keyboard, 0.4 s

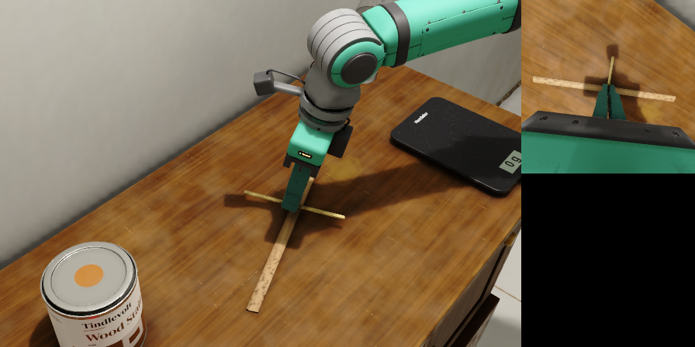R 67 643 649, -16 99 6, 32 0 95, 4. Camera 1537, 2 67 74, 100 -3 0

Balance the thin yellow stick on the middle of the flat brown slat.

> a4 s6 x4
